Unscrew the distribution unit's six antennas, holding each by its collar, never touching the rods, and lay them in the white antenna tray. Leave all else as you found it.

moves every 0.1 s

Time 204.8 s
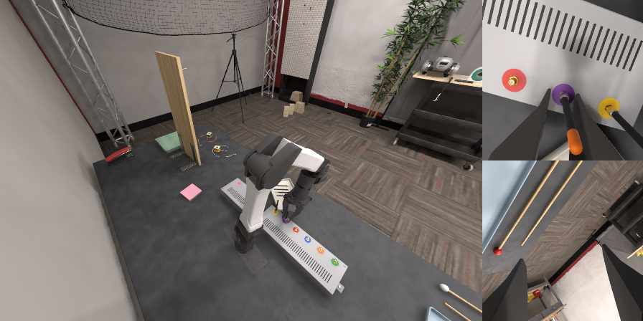C540 R651625243556569545481458588075 L542651340470593477426492567024

L492492506496537505500
L493492511495558504500
L497494515495573502500
L501496517496581501500
L504497518496584500500
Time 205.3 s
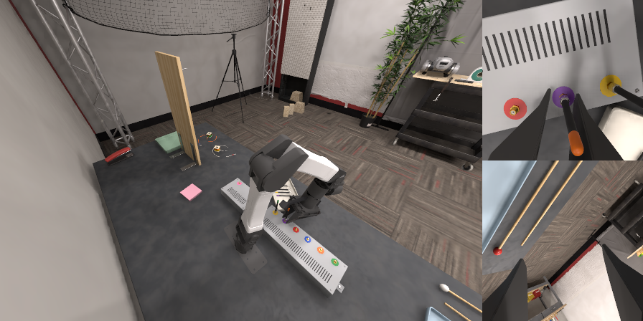C540 R651625243556569545481458588075 L542650341460592496480496598024

L507498517496585501500
L509499517496585501500
L510499515496586502500
L513501514497586503500
L514502511497586504500
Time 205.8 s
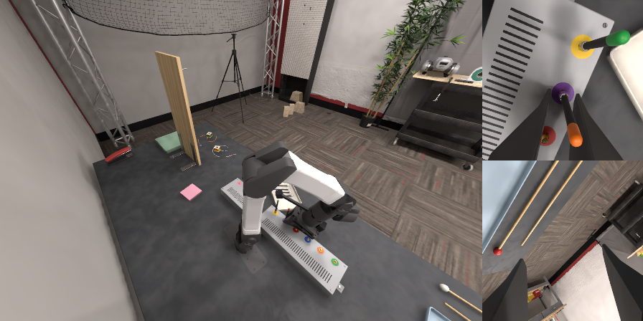C540 R651625243556569545481458588075 L543650343468592523561502579024

L514504509497587505500
L514505506497588506500
L512506503496587506500
L509507500495575505500
L505508498494558504500
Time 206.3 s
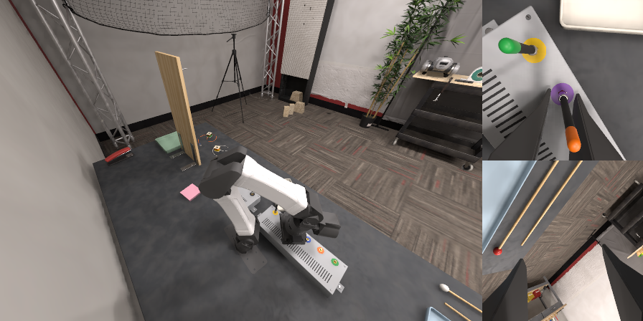C540 R651625243556569545481458588075 L543652344497594535599507491024

L502506498496536503500
L498505499498518503500
L498505499499507502500
hold
hold
hold
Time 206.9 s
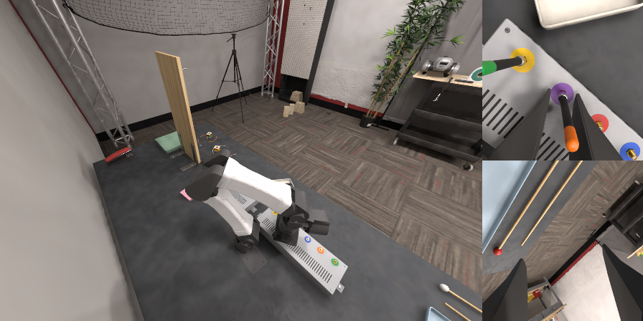C540 R651625243556569545481458588075 L543653344502594534595509471024

L498504499499500501476
hold
hold
hold
L498501500501490499500
L497495502504473496500
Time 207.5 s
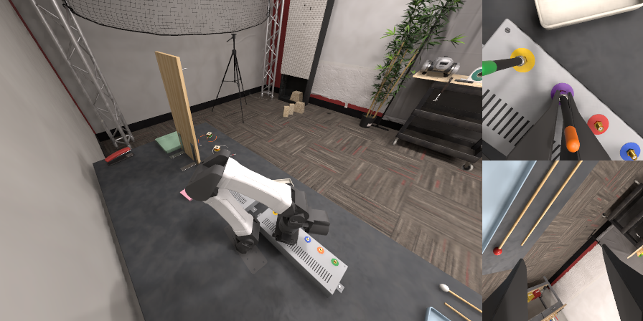C540 R651625243556569545481458588075 L543653344502594534595509471008

L494493501506451495500
L489494498506431496500
L486495495506419497500
L486494492507415497500
L486494490507414498500
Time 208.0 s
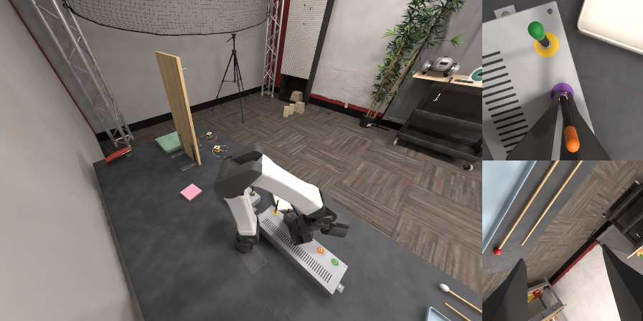C540 R651625243556569545481458588075 L543651344482592534594506533008

L487494487507414500500
L489494485506414501500
L491495484506414501500
L494495483506414502500
L497496483506414503500
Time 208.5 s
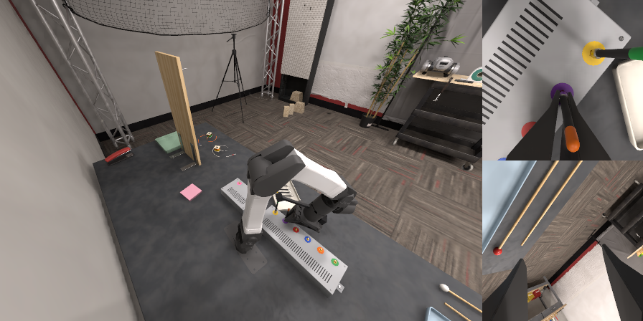C540 R651625243556569545481458588075 L542650342461591512529500596008

L500498483506414503500
L502500482506413502500
L504501485505420500500
L505502488504433499500
L504502492503452498500
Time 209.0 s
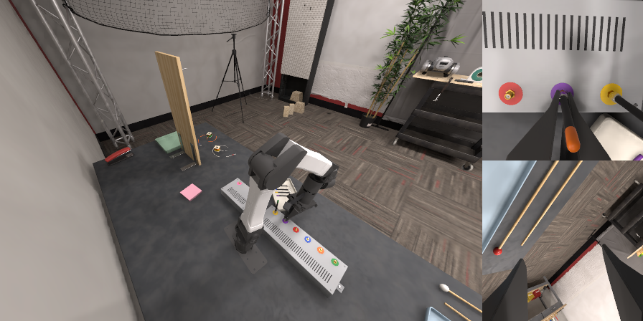C540 R651625243556569545481458588075 L542651341465592482442494581008

L502501495502472498500
L500500496502487498516
L500500497
hold
L501500497500498498500
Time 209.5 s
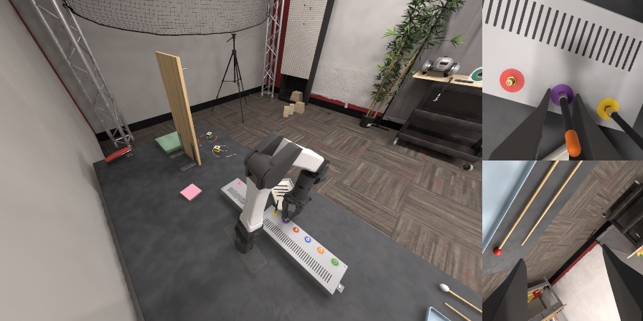C540 R651625243556569545481458588075 L542651340469592477426492566024

L498498500499509500500
L494494504497527503500
L493492508495548504500
L495492513495567503500
L500494516496578501500
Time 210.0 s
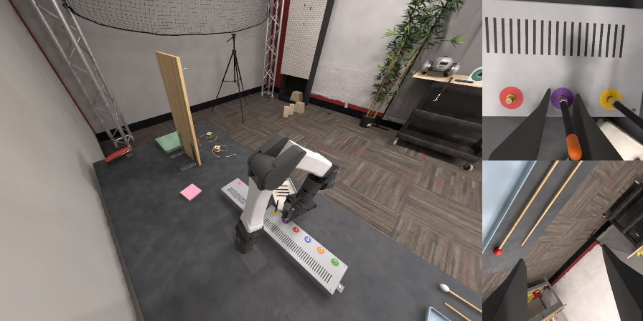C540 R651625243556569545481458588075 L541650341462592487455494589024

L503496518496582500500
L506496518496584501500
L509497517496585501500
L510498516496586502500
L511500514496586502500
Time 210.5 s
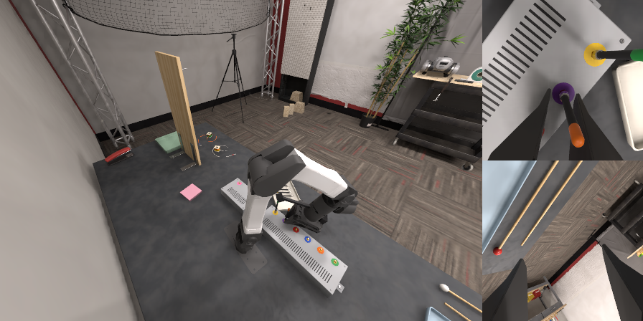C540 R651625243556569545481458588075 L542650343464591518545500589024

L513501512496586503500
L514502510497586504500
L514503507497587505500
L514504504497589507500
L511506501496582506500
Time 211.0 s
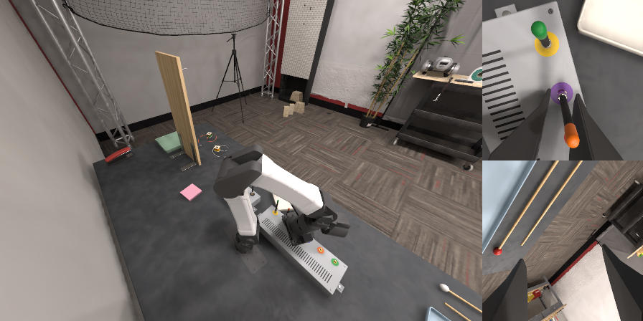C540 R651625243556569545481458588075 L543652344488593535599506516024

L507508499494567505500
L503508498495547504500
L499506499497526503500
L498505499498511502476
hold
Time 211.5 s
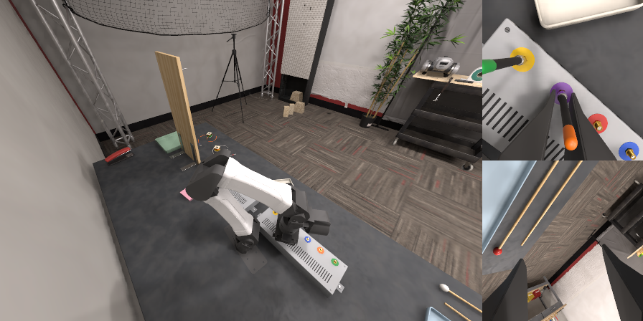C540 R651625243556569545481458588075 L543652344501594534595509471008

L498504500
hold
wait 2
L498498501503482497500
L496493502506463495500
L492494499506440496500
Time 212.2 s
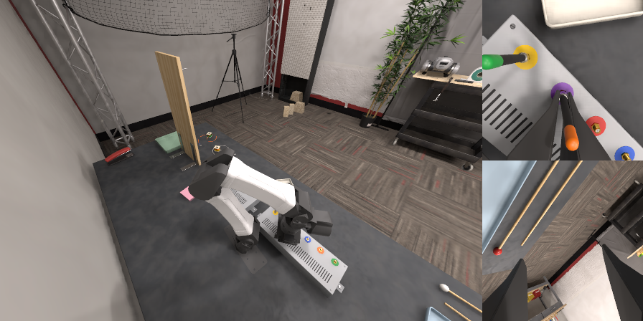C540 R651625243556569545481458588075 L543652344498593536598508483008

L487494496506424497500
L486495493506416497500
L486494491507414497500
L486494489507414499500
L488494486507414501500
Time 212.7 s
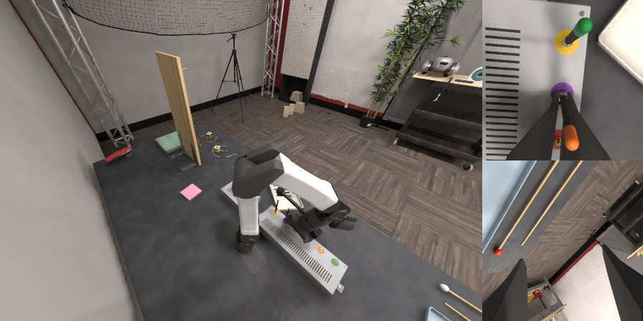C540 R651625243556569545481458588075 L543650343474592530581504558008

L490495485507414501500
L493495484507414502500
L495496483507414502500
L498497482506413503500
L501500482506413502500
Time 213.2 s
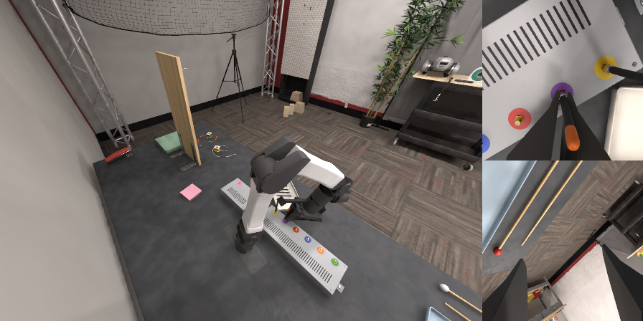C540 R651625243556569545481458588075 L542650342460591499491497600008

L503502482506415501500
L505502486505426499500
L506502489503441498500
L504501493502462498500
L502500495501480498516
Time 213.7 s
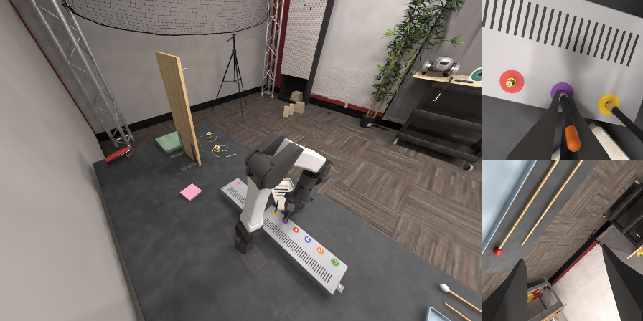C540 R651625243556569545481458588075 L542651340469592478428492569008

L501500496
L501500496500497498500
L500500497500498498500
L500499498500502498500
L496495502498518501500
L493492507496537504500
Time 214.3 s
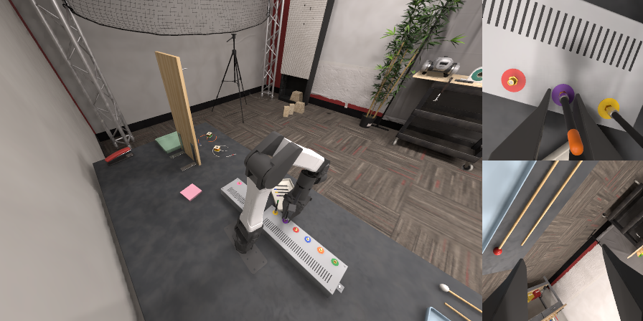C540 R651625243556569545481458588075 L542651340469592477426492567024

L493492511495558503500
L497493515496573502500
L501496517496581500500
L504497518496584500500
L507497518496585501500
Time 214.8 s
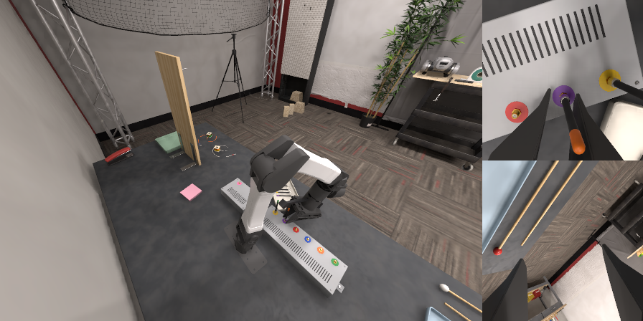C540 R651625243556569545481458588075 L542650341460591496480495598024

L508498517496585502500
L510498515496586502500
L512500513496586503500
L513502510497587504500
L514504508497587505500
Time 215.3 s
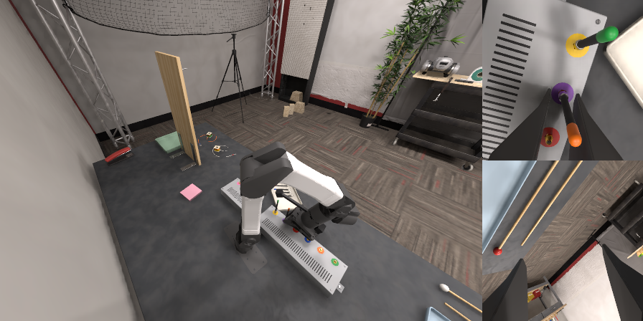C540 R651625243556569545481458588075 L543650343472592528575503566024

L514505505497588506500
L513506503496586507500
L509507500495574505500
L504508498494558504500
L500506499496536503500
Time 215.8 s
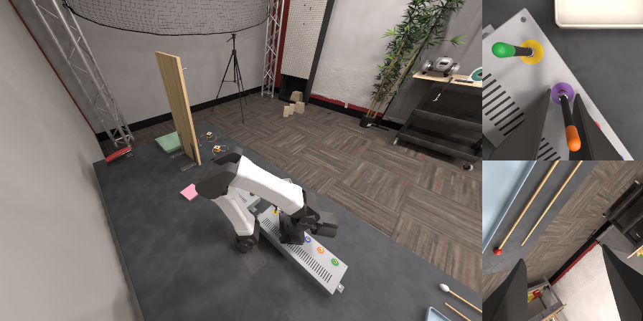C540 R651625243556569545481458588075 L543652344498594535599507486024

L497505500498518503476
L498504500499507502500
hold
L497505500
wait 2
L496499502502482498500
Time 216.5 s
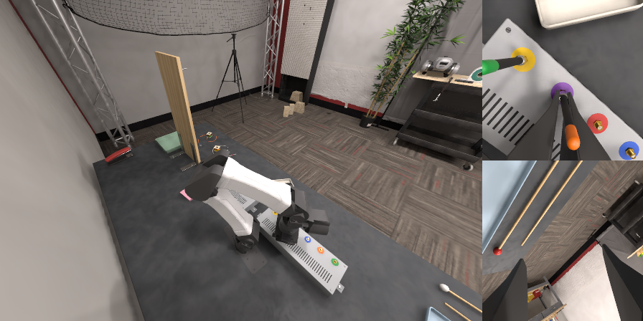C540 R651625243556569545481458588075 L543652344502594534596508472008

L495494502505463496500
L490494499506441496500
L486495496506424497500
L485495493507416498500
L485495491506413498500
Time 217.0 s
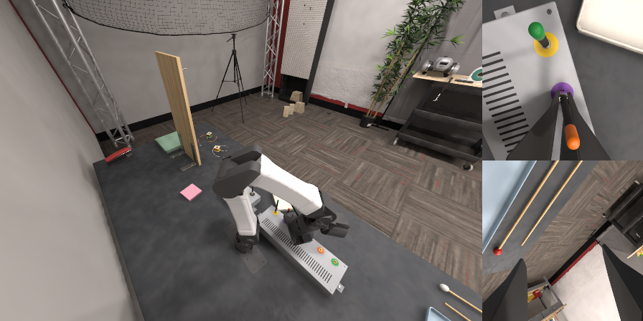C540 R651625243556569545481458588075 L543651344486592536597506523008

L486495489506413500500
L487495487506413501500
L489495485507414502500
L492496484507414502500
L496497483507414503500
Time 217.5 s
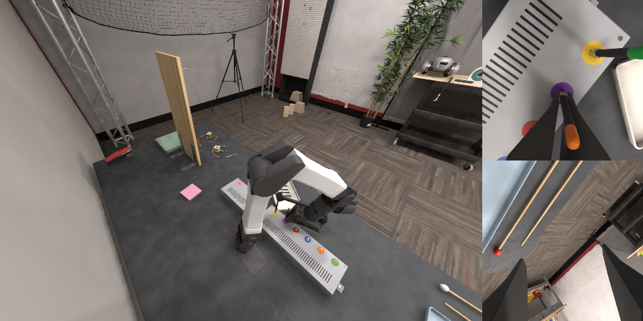C540 R651625243556569545481458588075 L542650342461591512529500596008

L498497483506414503500
L501499482506413501500
L503500483506415499500
L505501486505426499500
L505502490503441498500
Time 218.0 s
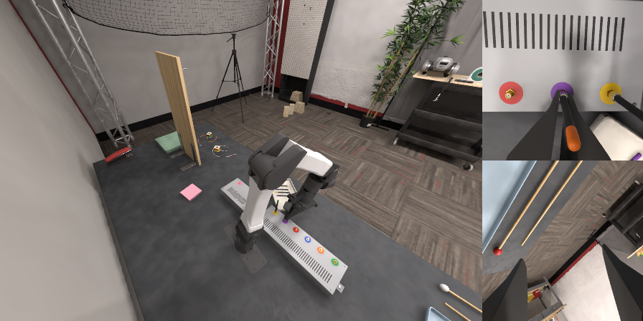C540 R651625243556569545481458588075 L542650341465592483442493581008

L503501492502462498500
L501500495501480498516
hold
L501500496500497498500
hold
L500499498499502499500
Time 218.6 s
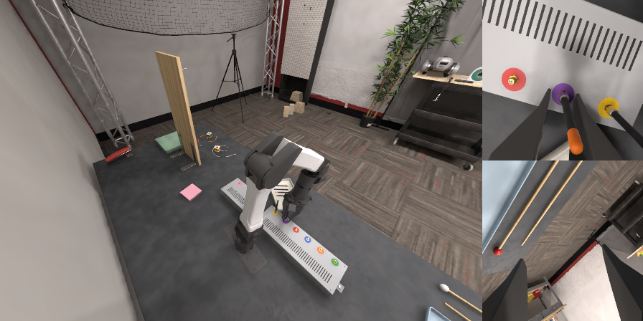C540 R651625243556569545481458588075 L542651340469592477426492566024

L496495502498518502500
L493492506496537504500
L493492510495558504500
L497493514495573502500
L500496517495581501500
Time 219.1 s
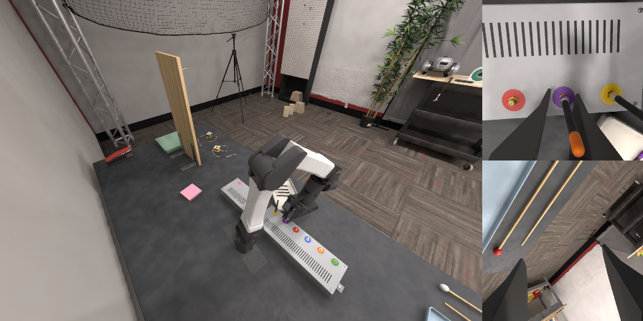C540 R651625243556569545481458588075 L542650341461592490462494592024

L504496518496584500500
L507497518496585501500
L508498517496586501500
L510500516496586502500
L512502514496587503500
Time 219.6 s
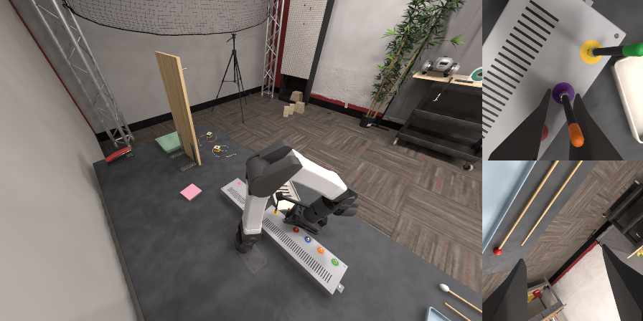C540 R651625243556569545481458588075 L542650343466592520553501585024

L514503511497587504500
L515504508497587505500
L515505505497588506500
L514505503496587507500
L509507500495575505500
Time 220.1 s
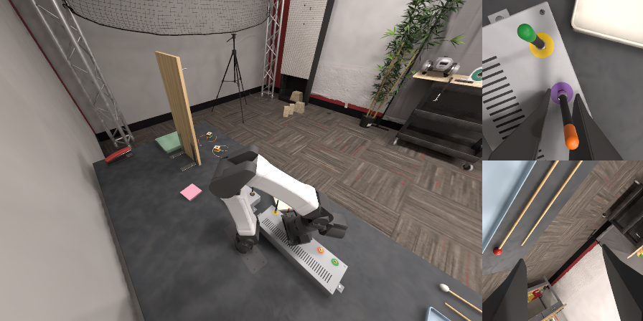C540 R651625243556569545481458588075 L543652344491593536600507507024

L505507498494558504500
L501506499496536503500
L498505500498518503476
L498505500499507502500
hold
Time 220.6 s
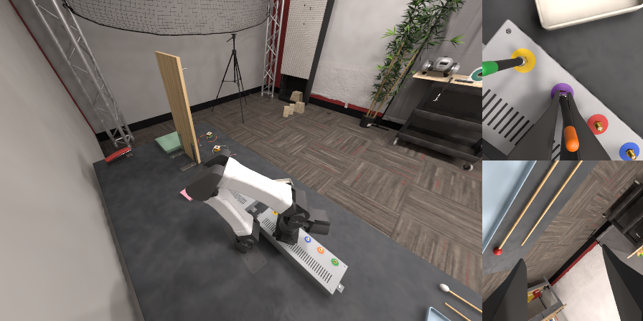C540 R651625243556569545481458588075 L543652344501594534595509471008

hold
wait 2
L497498501502482497500
L496493501505463495500
L491493498506441495500
L487494495506424497500
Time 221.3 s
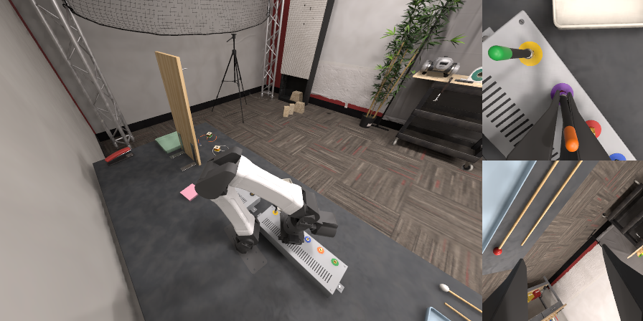C540 R651625243556569545481458588075 L543651344496593536599508489008

L485495493507416497500
L485494490506414497500
L486494488506413499500
L488494486506413500500
L490495485506413501500
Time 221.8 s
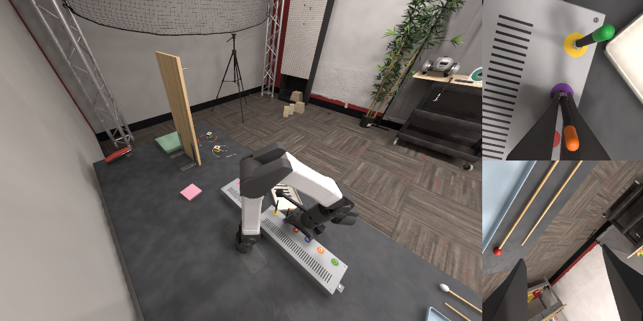C540 R651625243556569545481458588075 L543650343467591523562503578008

L493496483507413502500
L496497483507414502500
L499497482507414503500
L501499482506413501500
L504500483506414499500
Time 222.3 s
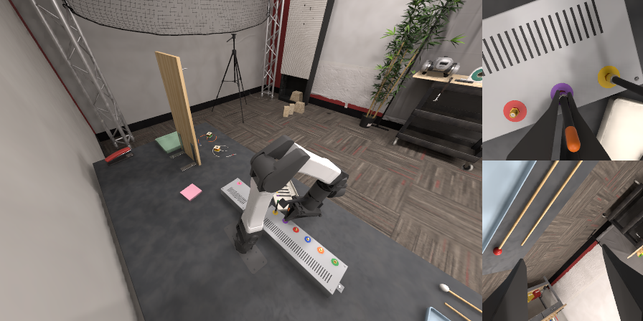C540 R651625243556569545481458588075 L542650341461592493472495596008

L505501486505426498500
L506502490504441498500
L504501493502462498500
L502501496501480498516
L501500497500492498500
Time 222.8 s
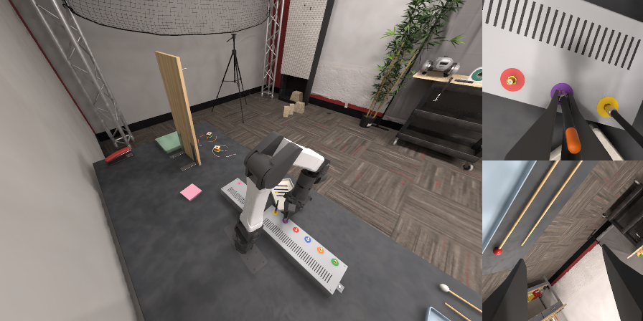C540 R651625243556569545481458588075 L542651340469592477426492566021

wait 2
L500499498500501498500
L497495502498518501500
L493491506496537504500
L494491511495558503500
L497492515495574502500
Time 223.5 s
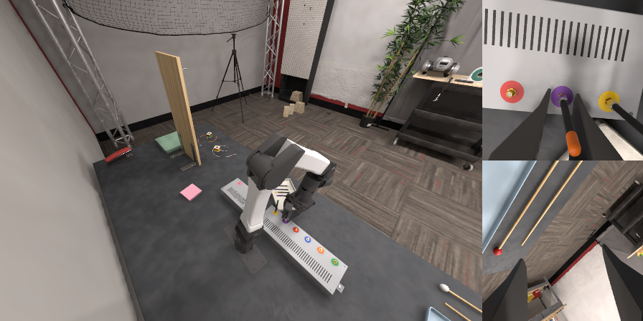C540 R651625243556569545481458588075 L542649340463592484447493584024

L501496517496581501500
L504497518496584501500
L507498518496585501500
L508499517496586502500
L509500515496586502500
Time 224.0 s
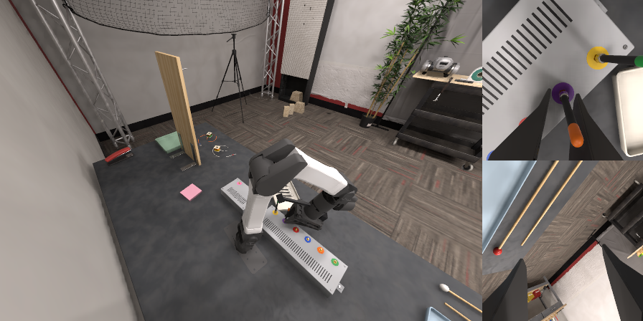C540 R651625243556569545481458588075 L542650343462591515536499593024

L512501513496586503500
L514502511497586504500
L514504509497587505500
L514505506496588506500
L513506503496587507500
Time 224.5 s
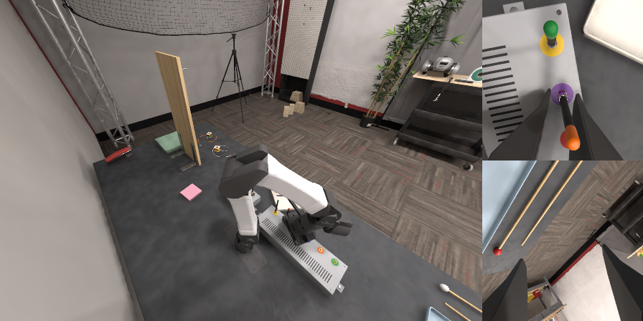C540 R651625243556569545481458588075 L543651344485592535597506525024

L510507500495575505500
L505508498494559504500
L501506498496537503500
L498504499498518503476
L498504499499507502500
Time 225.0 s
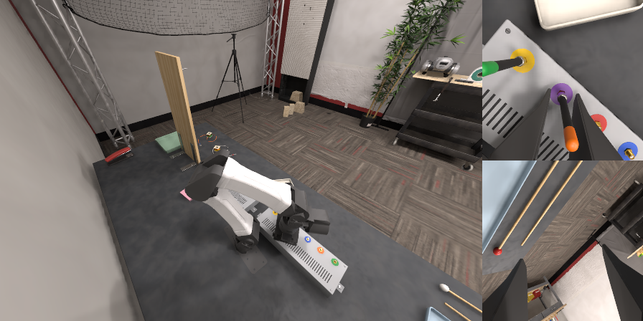C540 R651625243556569545481458588075 L543652344503594534595508471013

hold
hold
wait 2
L497498501502482498500
L495493501505463495500
L491492499506440496500
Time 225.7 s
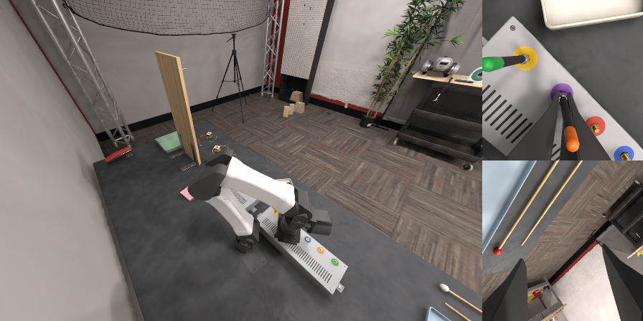C540 R651625243556569545481458588075 L543652344500594535597508478008

L486493495506424497500
L485494493506416498500
L485494490506414498500
L486494488507413499500
L487495486507414501500
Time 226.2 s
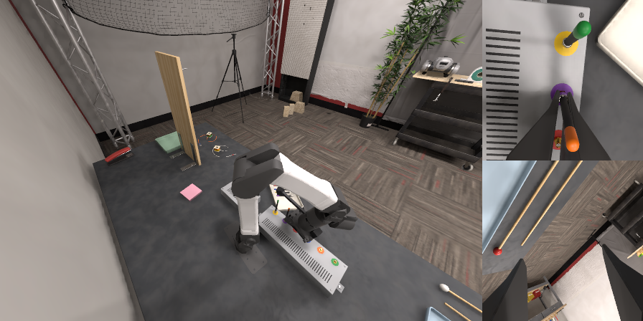C540 R651625243556569545481458588075 L543650343471592528576504565008

L490495484507414501500
L492496483506414501500
L496496483506413502500
L498497482506413503500
L501498482506413502500
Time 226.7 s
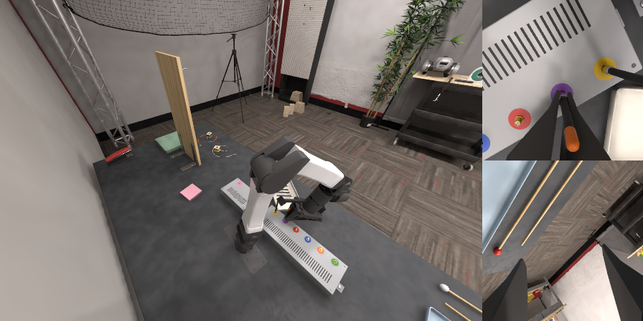C540 R651625243556569545481458588075 L542650342459591499490497599008

L504500483506415500500
L506501487505426499500
L506502491504441498500
L504501494503462498500
L502500497502481498516
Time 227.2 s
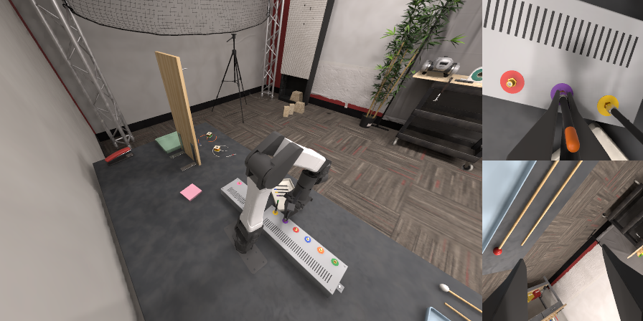C540 R651625243556569545481458588075 L542650340469592477427492568008

L501500498
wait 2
L500499498500501498500
L497496501498518501500
L494492505496537504500
L495492510495558503500
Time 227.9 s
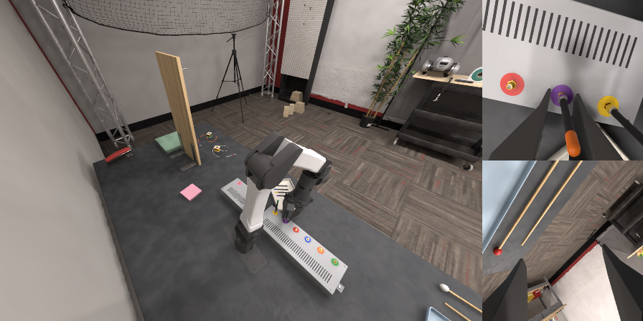C540 R651625243556569545481458588075 L542650340468592478430492571024

L498493514495574502500
L501496518496581500500
L503497518496584500500
L506498518496585501500
L508499516496586502500
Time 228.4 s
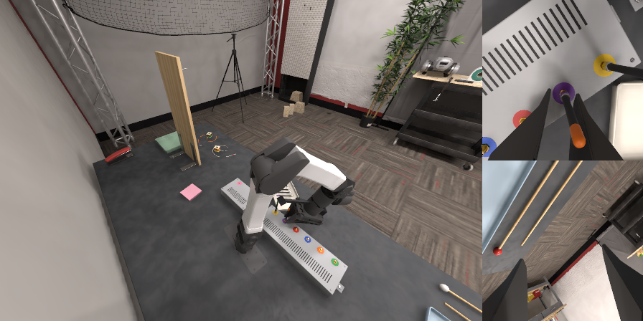C540 R651625243556569545481458588075 L542649342460591506508497600024

L510500515496586502500
L513501514496587503500
L514502512496587504500
L514503509497587505500
L514505505497588506500
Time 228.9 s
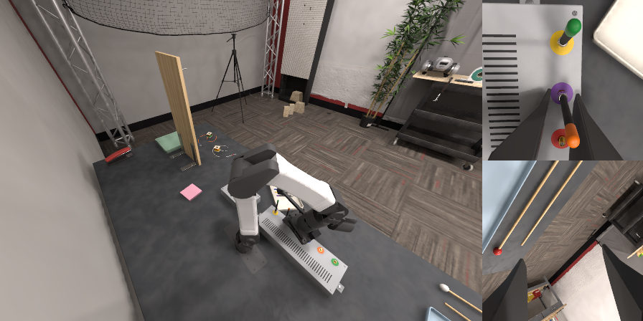C540 R651625243556569545481458588075 L543650344477592531586504551024

L513506501496587507500
L509508499495575506500
L505508498494559504500
L500506499496536503500
L497504500498518502476
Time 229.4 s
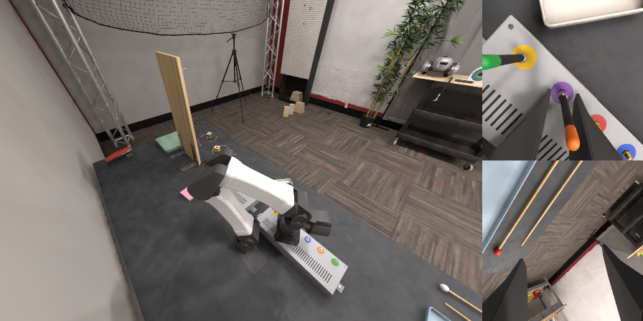C540 R651625243556569545481458588075 L543652344502594534596508473024

L498504500499507502500
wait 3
L498505500
hold
hold
L497498501502482498500
L496493502505463495500
L492493499506440496500
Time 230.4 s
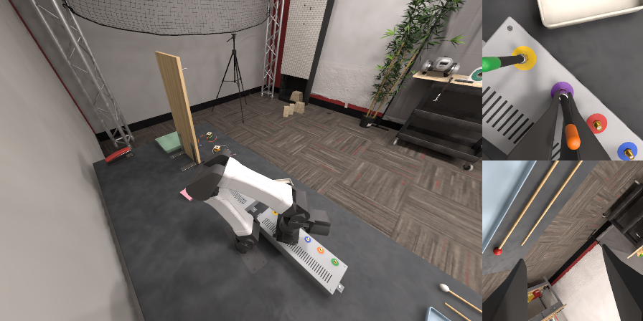C540 R651625243556569545481458588075 L543652344500594535597508477008

L487493495506424496500
L485494493507416498500
L485494491507413498500
L486494488507413499500
L487494486507413501500
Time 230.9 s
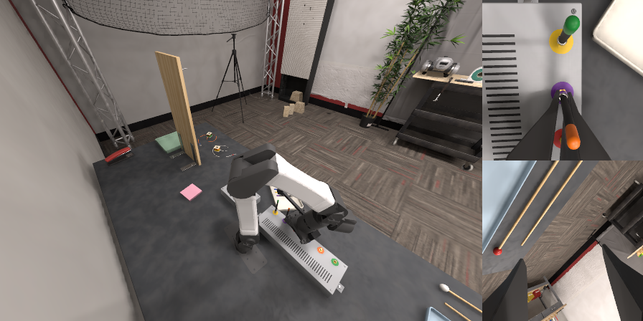C540 R651625243556569545481458588075 L543650343477592532587504549008

L489495485506413501500
L492495483506413502500
L495496483506413502500
L498496482506413503500
L500498482506413502500
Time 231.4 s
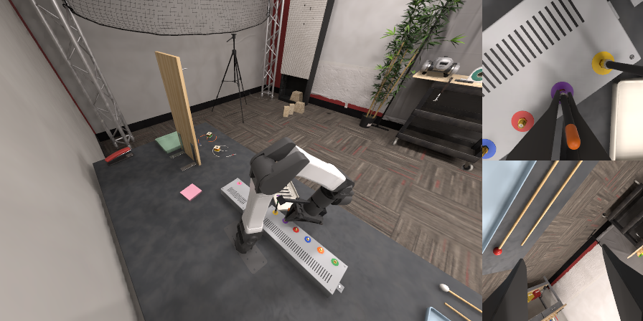C540 R651625243556569545481458588075 L543650342460591506510498599008

L503499482506414500500
L504501486505425499500
L505502489503441498500
L503501492502462498500
L500501495501480498516
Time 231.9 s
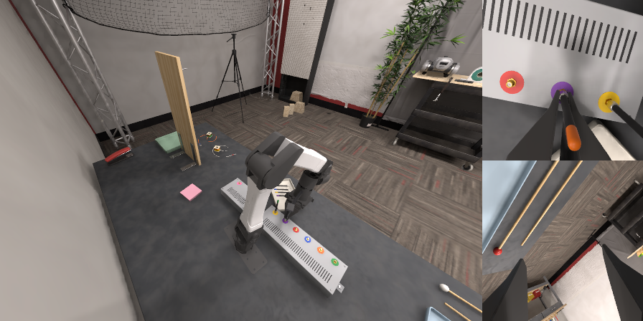C540 R651625243556569545481458588075 L542651341469592478429492570008

L500500496500491499500
hold
hold
L500499498499502499500
L497496501497518502500
L494492506495538505500
